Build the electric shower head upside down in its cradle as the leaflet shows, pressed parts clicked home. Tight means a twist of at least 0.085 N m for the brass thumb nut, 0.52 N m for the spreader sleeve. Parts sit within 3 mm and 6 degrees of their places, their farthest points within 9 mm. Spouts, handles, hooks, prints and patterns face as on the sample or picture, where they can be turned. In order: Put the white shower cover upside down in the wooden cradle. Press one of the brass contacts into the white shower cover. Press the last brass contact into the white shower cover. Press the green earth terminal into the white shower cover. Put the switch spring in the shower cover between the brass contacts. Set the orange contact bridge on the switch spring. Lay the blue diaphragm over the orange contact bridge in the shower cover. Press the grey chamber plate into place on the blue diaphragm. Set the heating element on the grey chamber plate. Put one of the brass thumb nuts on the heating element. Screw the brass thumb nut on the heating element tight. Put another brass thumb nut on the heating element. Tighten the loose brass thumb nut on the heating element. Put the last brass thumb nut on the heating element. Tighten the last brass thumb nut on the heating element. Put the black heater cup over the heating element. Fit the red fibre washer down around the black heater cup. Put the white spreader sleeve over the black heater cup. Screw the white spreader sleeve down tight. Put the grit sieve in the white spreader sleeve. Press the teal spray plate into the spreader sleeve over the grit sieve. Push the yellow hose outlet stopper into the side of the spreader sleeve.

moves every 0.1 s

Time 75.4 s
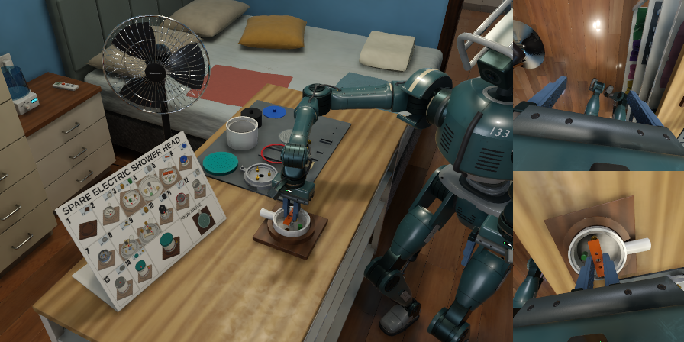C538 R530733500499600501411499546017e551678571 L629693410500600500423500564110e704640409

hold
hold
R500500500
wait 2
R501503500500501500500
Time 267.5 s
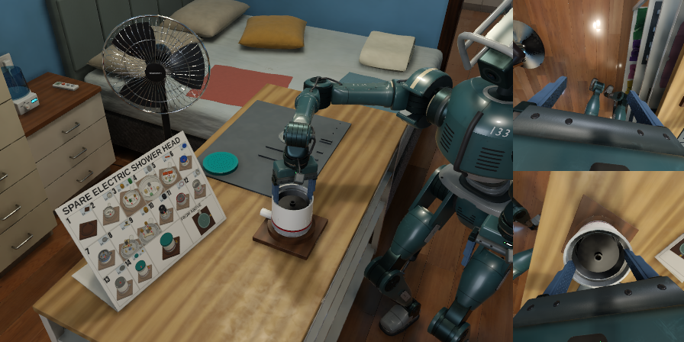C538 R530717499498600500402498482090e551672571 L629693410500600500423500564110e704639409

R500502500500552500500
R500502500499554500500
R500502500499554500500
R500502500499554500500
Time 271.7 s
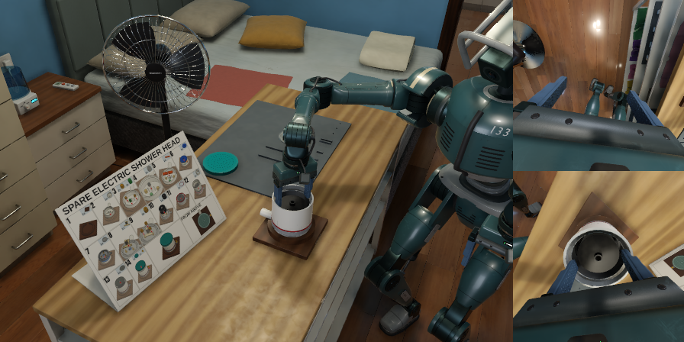C538 R530717499498600500415499448081e551672570 L629693410500600500423500564110e704639409

R500500500500442500500
R500500500500442499500
R500500500501441499500
R500500500501445500500
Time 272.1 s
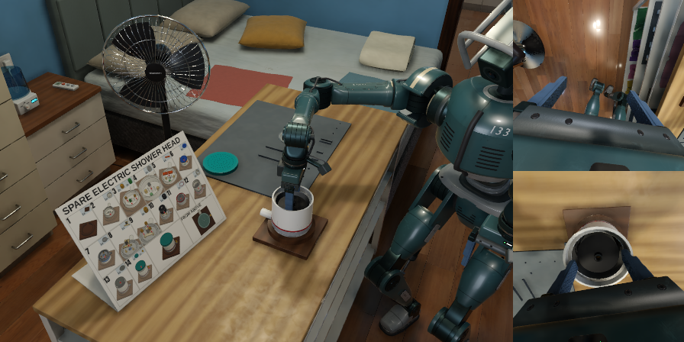C538 R530717499499600500482500402081e551673570 L629693410500600500423500564110e704639409

R500500500500464500500
hold
R500500500500498500500
hold
R500500500500500500519
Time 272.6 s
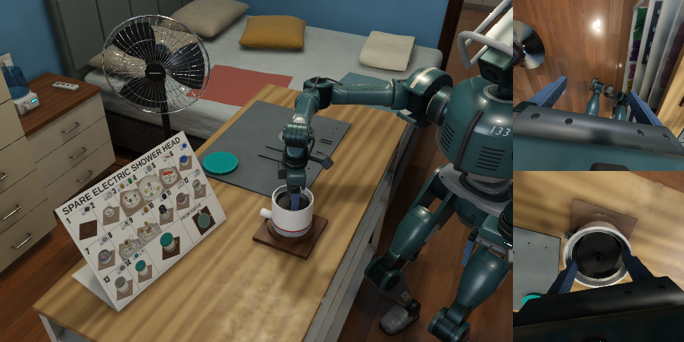C538 R530717499499600500503500400081e551673570 L629693410500600500423500564110e704639409

R500501500
R500502500500504500500
R500502500500521500500e500497500 Le500500501
R500502500500539500500
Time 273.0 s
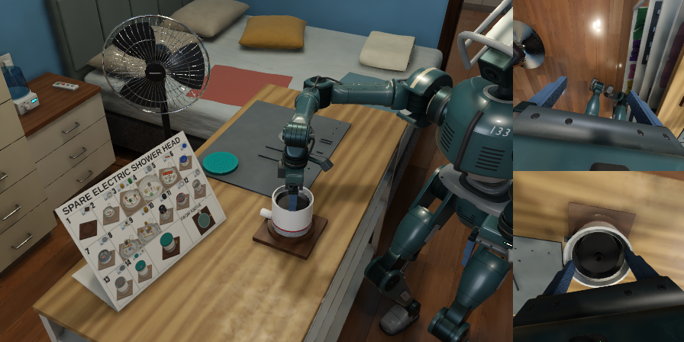C538 R530717499499600500484500401090e551672571 L629693410500600500423500564110e704639409

R500502500500549500500
R500502499500550500500
R500502499500551500500
R500502499499551500500
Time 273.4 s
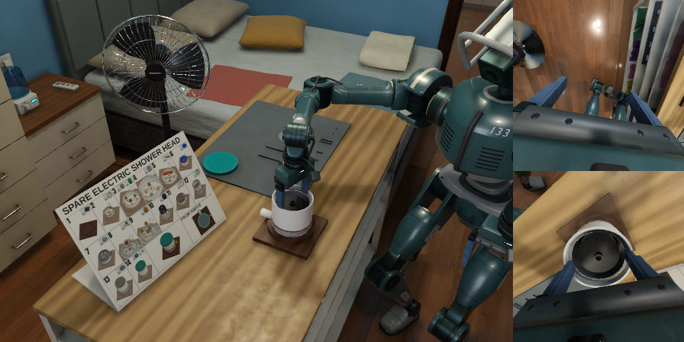C538 R530717499499600500422499437090e551672570 L629693410500600500423500564110e704639409

R500502500499551501500
R500502499499551501500
R500502499499551500500
R499502499499551500500
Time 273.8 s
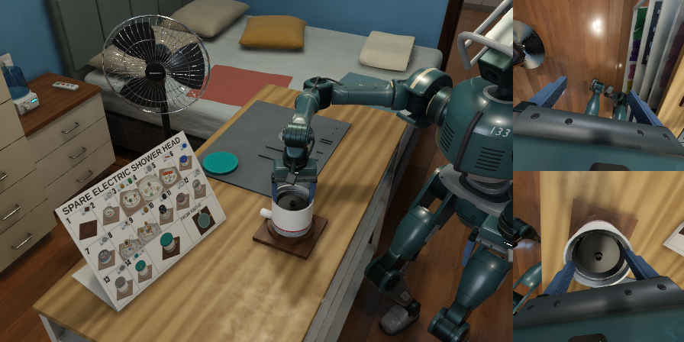C538 R530717499499600501400499505091e551673570 L629693410500600500423500564110e704639409

R500502499499551501500e500498501
R500502499499550501500
R500502499499551501500
R499502499499551501500
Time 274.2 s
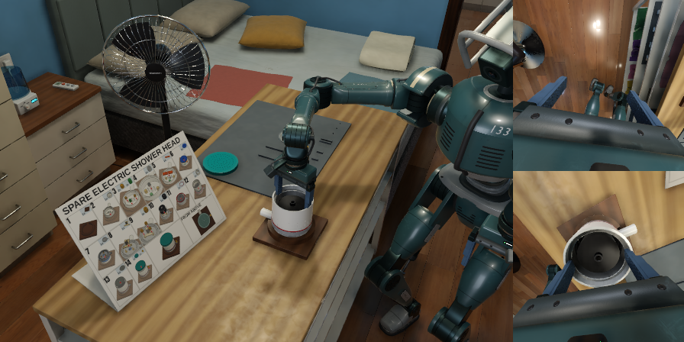C538 R530717499499600501430499571091e551672570 L629693410500600500423500564110e704638409

R499502499499551501500
R499502499499550501500
R500504499499546501500
R500506499499540501500
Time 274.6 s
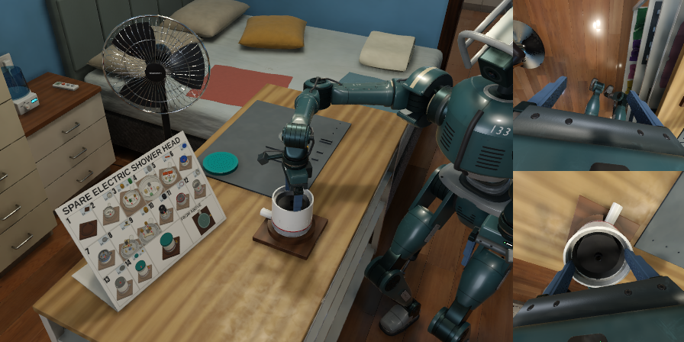C538 R530717499500600500491500600091e551673570 L629693410500600500423500564110e704638409

R500507499500533501500
R499509499500527501500
R499509500500521501500
R499509500500515501500
